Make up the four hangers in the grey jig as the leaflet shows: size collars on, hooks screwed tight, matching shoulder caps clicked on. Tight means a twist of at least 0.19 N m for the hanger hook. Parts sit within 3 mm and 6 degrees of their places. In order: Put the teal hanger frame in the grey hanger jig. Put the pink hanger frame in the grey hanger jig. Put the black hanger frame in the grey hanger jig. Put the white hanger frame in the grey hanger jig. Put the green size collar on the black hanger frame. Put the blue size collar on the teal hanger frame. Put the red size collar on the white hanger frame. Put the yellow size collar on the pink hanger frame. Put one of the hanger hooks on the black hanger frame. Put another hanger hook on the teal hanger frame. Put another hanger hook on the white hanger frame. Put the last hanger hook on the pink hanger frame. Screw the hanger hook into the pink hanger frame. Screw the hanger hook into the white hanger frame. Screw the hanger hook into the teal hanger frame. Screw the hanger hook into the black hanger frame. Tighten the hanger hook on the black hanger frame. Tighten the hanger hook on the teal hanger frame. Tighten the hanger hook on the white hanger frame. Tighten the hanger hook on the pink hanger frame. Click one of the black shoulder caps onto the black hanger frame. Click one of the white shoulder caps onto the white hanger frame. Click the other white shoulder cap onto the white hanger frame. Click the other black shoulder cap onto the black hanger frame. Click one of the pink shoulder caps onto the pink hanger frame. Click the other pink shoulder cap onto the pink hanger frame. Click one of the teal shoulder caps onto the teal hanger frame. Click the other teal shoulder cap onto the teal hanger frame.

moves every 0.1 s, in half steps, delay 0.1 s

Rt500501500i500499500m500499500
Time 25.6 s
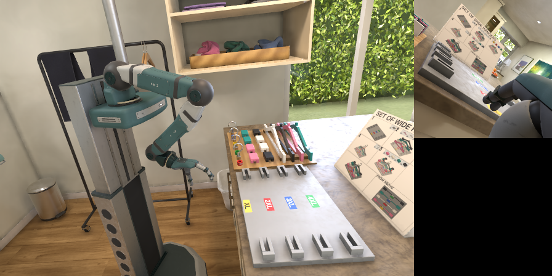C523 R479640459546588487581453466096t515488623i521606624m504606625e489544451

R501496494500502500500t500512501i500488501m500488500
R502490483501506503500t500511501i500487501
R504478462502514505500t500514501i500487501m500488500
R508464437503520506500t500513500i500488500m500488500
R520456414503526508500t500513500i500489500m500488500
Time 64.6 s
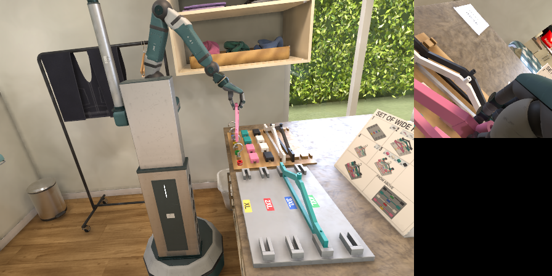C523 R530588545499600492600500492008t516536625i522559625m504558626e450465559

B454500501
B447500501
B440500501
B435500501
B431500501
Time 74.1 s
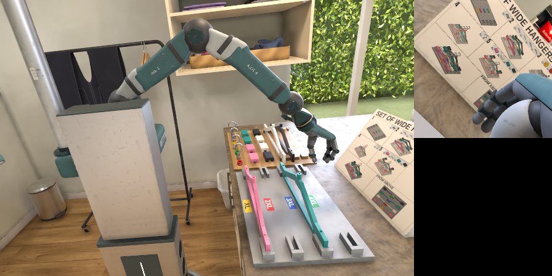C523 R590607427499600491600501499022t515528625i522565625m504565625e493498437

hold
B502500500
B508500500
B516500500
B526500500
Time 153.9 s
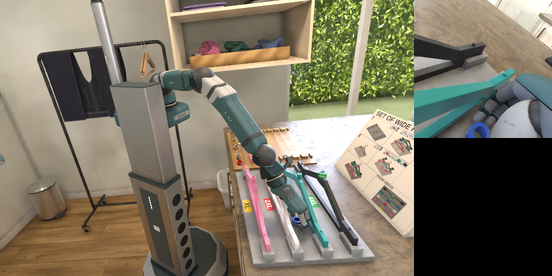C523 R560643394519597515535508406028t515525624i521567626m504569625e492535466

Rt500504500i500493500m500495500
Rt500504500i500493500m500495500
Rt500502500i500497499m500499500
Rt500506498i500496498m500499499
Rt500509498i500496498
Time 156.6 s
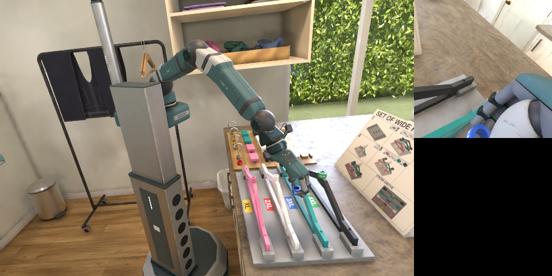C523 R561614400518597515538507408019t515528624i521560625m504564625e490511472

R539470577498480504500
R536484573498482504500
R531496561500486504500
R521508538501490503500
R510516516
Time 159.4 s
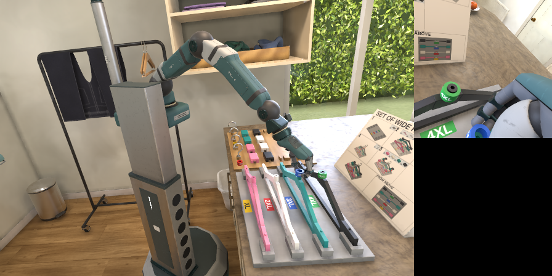C523 R570613420512598515554506416019t516529624i521560626m504564625e494505481

R500504500
R500508500
R500510500
R500512500
R499512502
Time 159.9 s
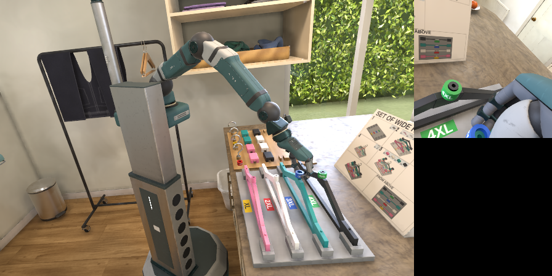C523 R570615420512598515554506416019t516529624i521560626m504564625e495506481

R499510502
hold
hold
Rt500508498
hold
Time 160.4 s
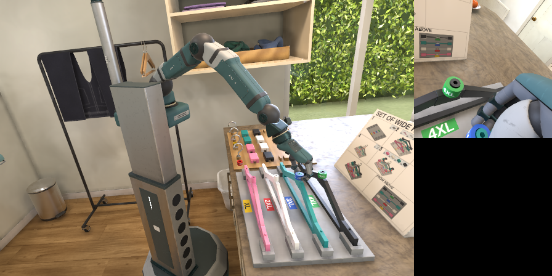C523 R570616420512598515554506416019t516529624i521560626m504564625e495507480

Rt500506499i500496499m500497499
Rt500502500i500499500m500499500
Rt500499500i500501500m500501500
Rt500497500i500503500m500503500
Rt501495500i500505500m500505500
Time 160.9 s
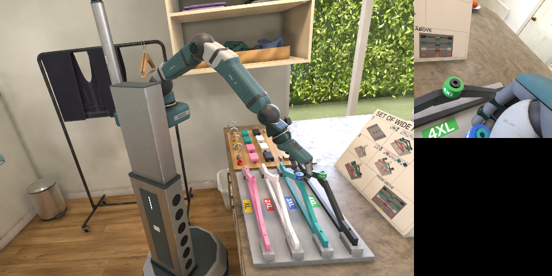C523 R570616420512598515554506416021t516527625i521562626m504565626e495507480

Rt500490499i500514499m500510499
Rt500494500i500511500m500507500
Rt499497500m500504500
Ri500501500
hold
R498498499
R498488499
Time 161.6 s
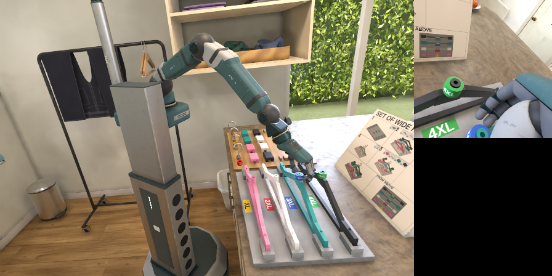C523 R570616420512598515554506416039t515520625i521573626m504574625e495507480

R500476500
R497462505
R492458516500498500500
R475472548496492503500
R459490582495486504500
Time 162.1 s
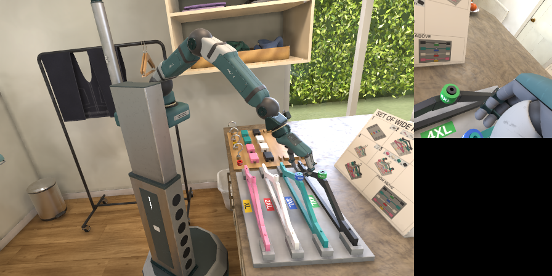C523 R569610421512598515554506416039t515520625i521573626m504574625e493502482

R445504609494480503500
R439508621493478505500
R437512625493476505500
R439512626493476505500
R439512626495476504500
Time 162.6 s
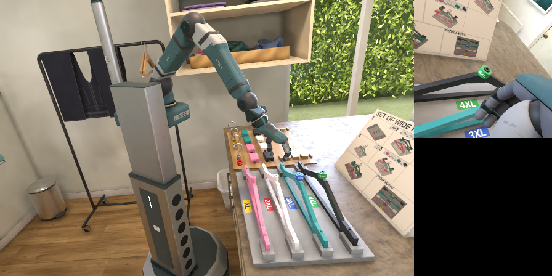C523 R555610447507599510567503426039t515520625i521573626m504574625e487487493

R438512628495474504500
R438512628493472505500
R440512629493470505500
R440514627494468503500
R443520622494468503500
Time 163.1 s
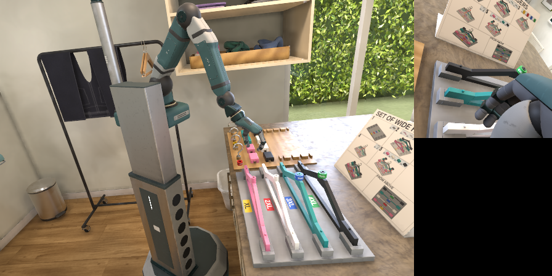C523 R538613479502600505583501444039t515520625i521573626m504574625e484478505

R453538604495472502500
R465558581496476503500
R480572551499484502500
R491572527
R498558512500498500500
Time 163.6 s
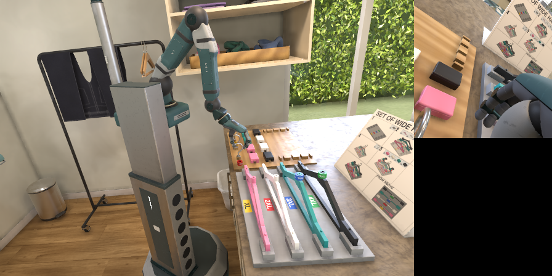C523 R527624501500600500593500464039t515520625i521573626m504574625e493483510

R499540506
R500522504
R501508503500500500500
R500500500
hold
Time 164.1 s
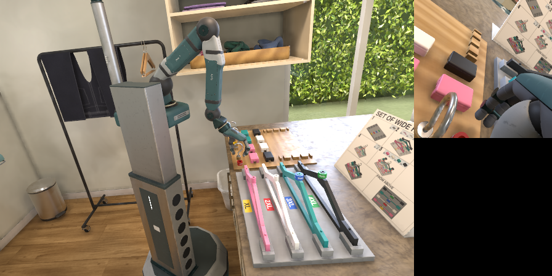C523 R526633503500600500594500465039t515520625i521573626m504574625e501493508

hold
hold
R501514498
R501528498
R499542497
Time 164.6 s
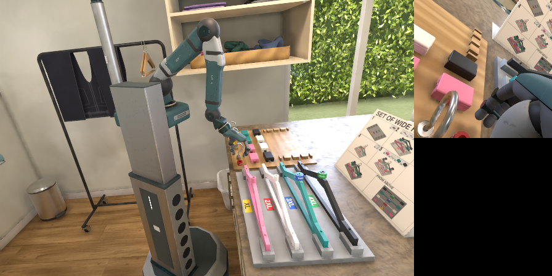C523 R526635502500600500594500465039t515520625i521573626m504574625e502493508

R501548498
R500544500
R500534500
R498520499
hold
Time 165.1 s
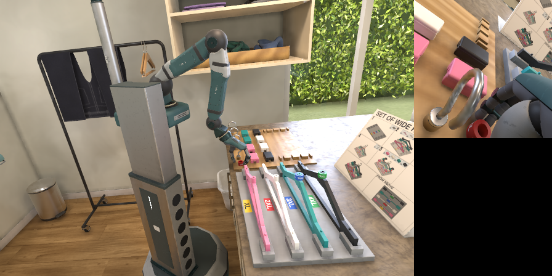C523 R526645502500600500594500465039t515520625i521573626m504574625e508504505

R500500500
hold
hold
Rt500503500i500497500m500497500
Rt500506500i500494500m500495500
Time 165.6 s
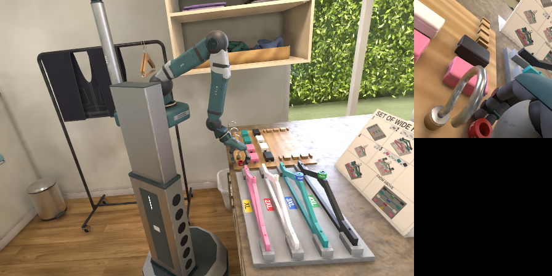C523 R526646502500600500594500465039t515520625i521573626m504574625e509506505

Ri500494500m500495500
Rt500505500i500494500m500495500
Rt500505500i500494500m500495500
Rt500505500i500494500m500495500
Rt500505500i500494500m500495500
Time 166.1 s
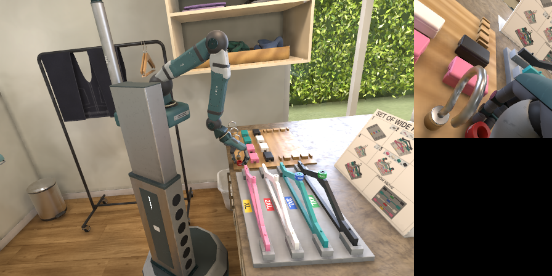C523 R526646502500600500594500465023t516527625i521564626m504566626e509506505

Rt500501500i500498500m500499500
Rt500505499i500496499m500499499
Rt500509497i500494497m500498498
hold
R500492500t500510497i500494498m500496499
R500482500t501509498
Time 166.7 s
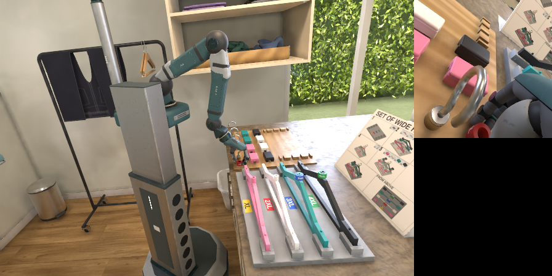C523 R526646502500600500594500465019t515529624i521561625m504565625e509506505

R500464500
R500450500m500495499
R500452500
R500464500
R500480500
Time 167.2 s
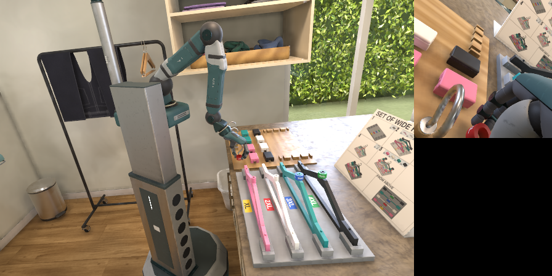C523 R526637502500600500594500465018t515529624i522561625m504564626e503496507

R500492500
hold
hold
R500488500
R500472500
R502448496500502500500
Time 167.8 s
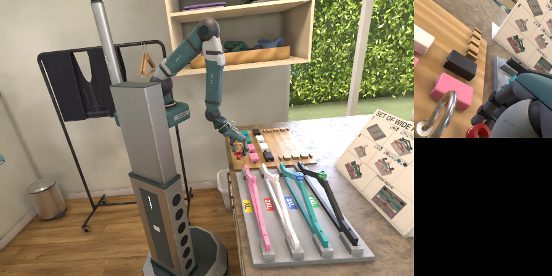C523 R526633502500600500594500465018t515529624i522561625m504564626e501492508

R505430487500504500500
R511424461500510500500
R517430432500516500500
R528450404499520502500
R533468384499522502500
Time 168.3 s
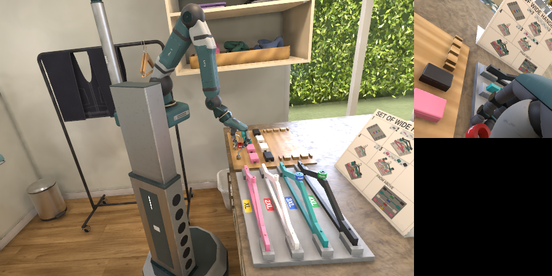C523 R529617495500600500591500459018t516529624i522561625m504564626e486478510

R534478374497522501500
R534482371497520501500
R533482373497518501500
R533480373498518499500
R533480373498516499500
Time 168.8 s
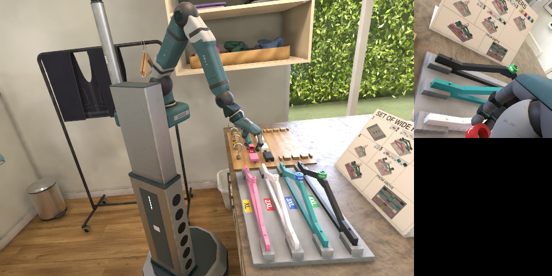C523 R538611465499600499582500443018t516529624i522561625m504564626e481479501

R533482373497514501500
R533482373496512500500
R531484376496510500500
R525500396498508499500
R520516418498508499500
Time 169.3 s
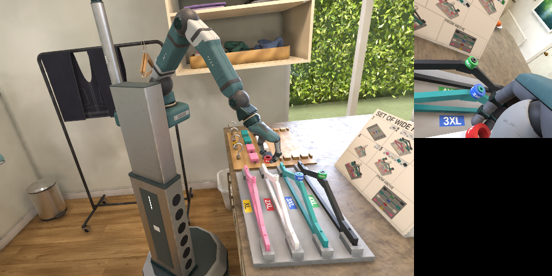C523 R547606433498600498575500433018t516529624i522561625m504564626e483486489

R512526452
R504526479
R499516497
R499506502
hold
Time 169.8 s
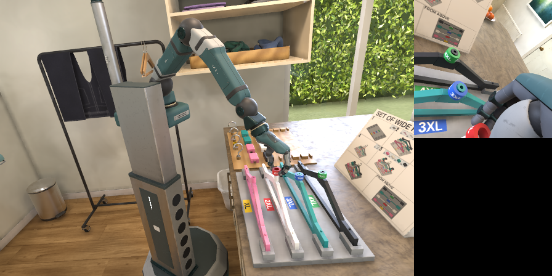C523 R550610421498600498572499431018t516529624i522561625m504564626e486494483

R500502500
hold
hold
R499504502
R499508502497498501500
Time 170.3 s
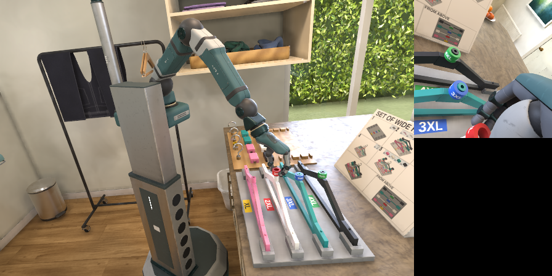C523 R550611421499600497572499431018t516529624i522561625m504564626e486494483

R499510502
R500508500
R500506500500500500500
R500504500
hold
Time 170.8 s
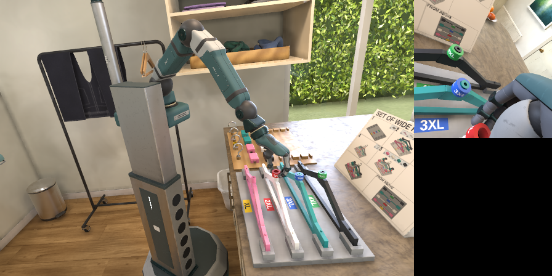C523 R550613421499600496573499432018t516529624i522561625m504564626e486495482

hold
hold
R500504500
R500510500
R499514502
R501516503
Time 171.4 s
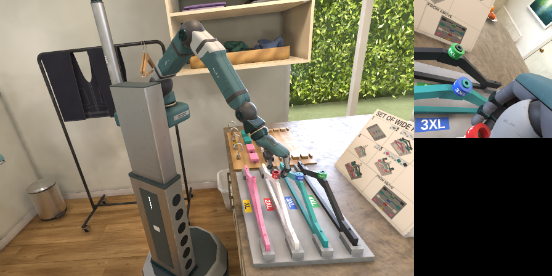C523 R550614421499600496573499432018t516529624i522561625m504564626e487496482

R502516501
R500512500
hold
hold
R500500500
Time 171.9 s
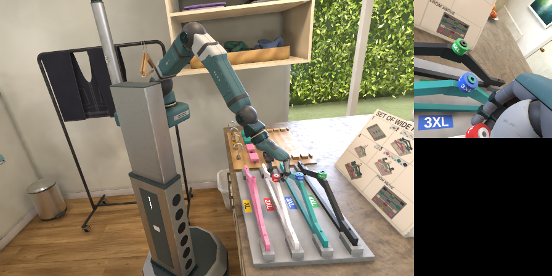C523 R550617421499600496573499432018t516529624i522561625m504564626e488497481

hold
Rt501507498i499496499m501496498
Rt500502500i500499500m500499500
Rt500499500i500501500m500501500
Rt500497500i500503500m500504500
Rt500495500i500505500m500505500
Rt500490500i500512500m500509500
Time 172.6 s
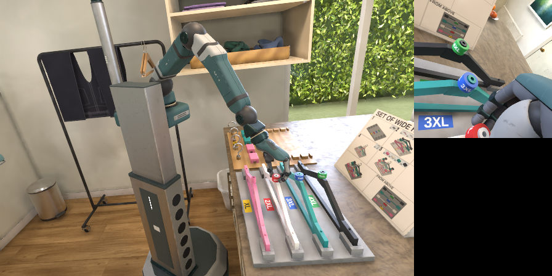C523 R550617421499600496573499432022t516527625i521562625m504565626e488498481

Rt500494500i500510500m500507500
Ri500506500m500504500
hold
hold
R500498500
R500488500
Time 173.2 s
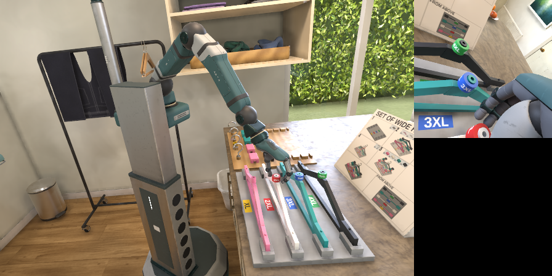C523 R550617421499600496573499432038t516520625i521573625m504574626e488498481

R499476502
R499464502
R498456508
R494466542502496501500
R487482581502492501500
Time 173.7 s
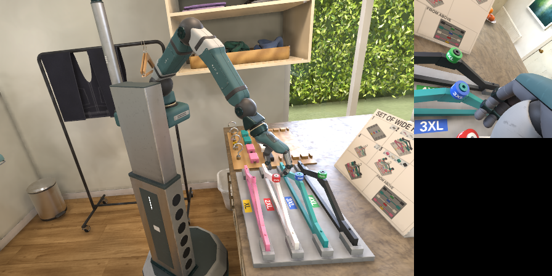C523 R550610423499600496573498432038t516520625i521573625m504574626e486493483

R483496611500488500500
R480504625500486500500
R479508631502484501500
R481508632502482501500
R480508634502480501500
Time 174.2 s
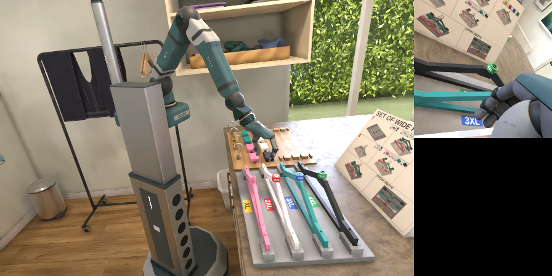C523 R544609452499600497581499441038t516520625i521573625m504574626e483483495

R480508634502480501500
R481508635503478499500
R483508636503476499500
R482508637504474502500
R481508637504472502500
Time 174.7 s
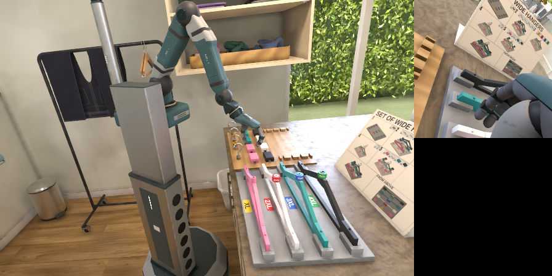C523 R539611485500600497591499458038t516520625i521573625m504574626e483477508

R482508637502470501500
R484508638503468499500
R492508640503466499500
R499508640502464501500
R503508641502462501500
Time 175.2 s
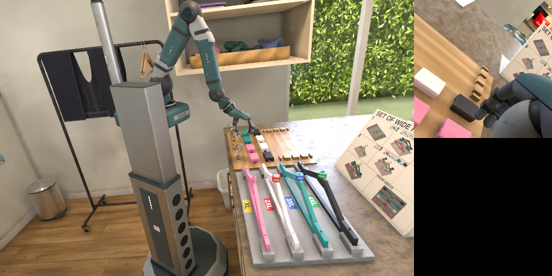C523 R534613519501600498599499485038t516520625i521573625m504574626e485475522

R498508641502462501500
R489514637502462501500
R481522628502466501500
R473540603502472501500
R469556576503480499500
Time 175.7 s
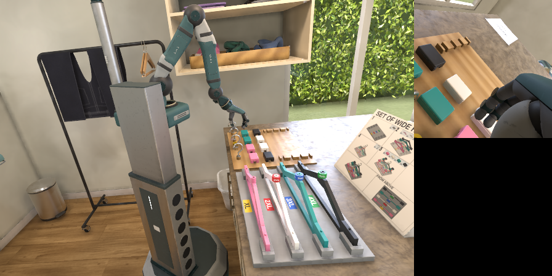C523 R531617550500600499598500518038t516520625i521573625m504574626e488477538

R474566545503488499500
R483566525502494501500
R492554511
R497538505
R499520502
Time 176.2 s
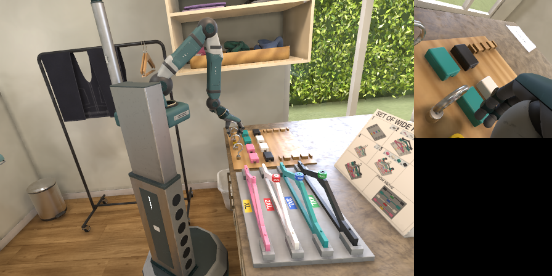C523 R526632558500600500597500525038t516520625i521573625m504574626e501490548

hold
hold
hold
R500512500
R501528498
R501542498
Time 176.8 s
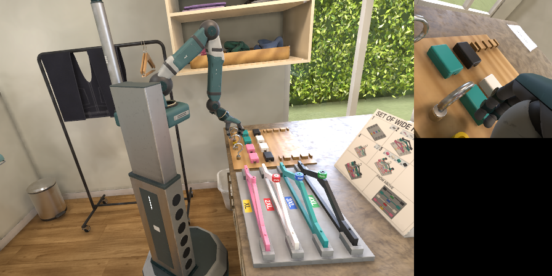C523 R526634558500600500597500525038t516520625i521573625m504574626e504493548

R501548498
R498544499
R498534499
R500518500
hold
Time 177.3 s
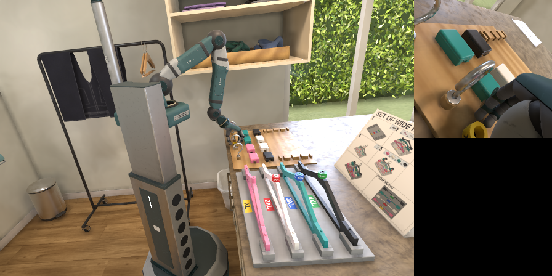C523 R526645558500600500597500525038t516520625i521573625m504574626e511505550

hold
hold
Rt500507500i500495500m500494500
hold
Ri500494500m500494500
Rt500505500i500494500m500494500
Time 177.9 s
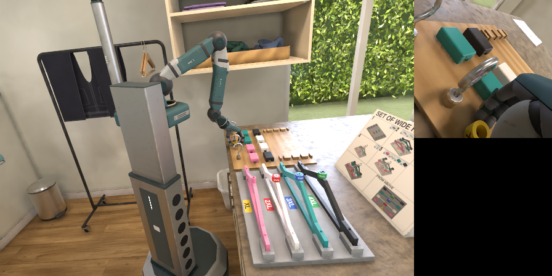C523 R526645558500600500597500525030t516524625i521569626m504569626e511505550

Rt499505500i500494500m500494500
Ri500494500m500494500
Rt500502499i500498499m500498499
Rt501507498i499496498m501498498
Rt501510497i499496498
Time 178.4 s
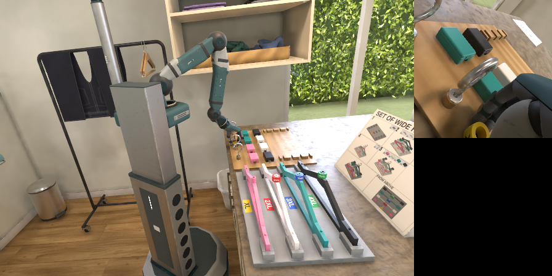C523 R526645558500600500597500525022t515527625i522564626m504564626e511505550

hold
R500494500i500495499m500497499
R500484500i500494499m500496499
R500470500
R500454500
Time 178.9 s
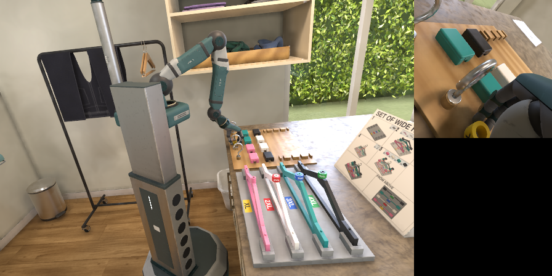C523 R526644558500600500597500525021t516529624i521565625m504565625e511504550

R500450500
R498460499
R500476500
hold
hold
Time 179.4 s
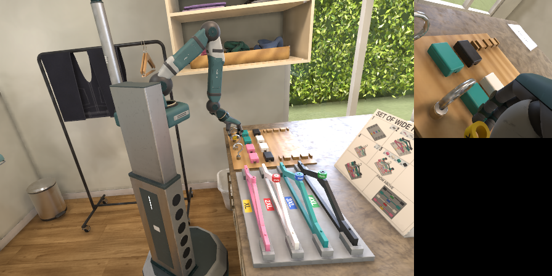C523 R526634558500600500597500525021t516529624i521564626m504564626e504493548

hold
hold
R500488500
R501472498
R506448497500502500500
R513430489500504500500
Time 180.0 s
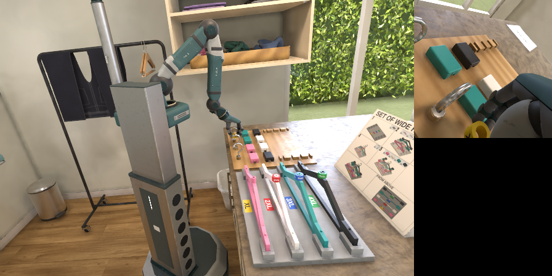C523 R527631558500600500597500525021t516529624i521564626m504564626e502491548

R524426463500512500500
R533434433500522500500
R530456403500532500500
R524476381500536500500
R511488370500538500500
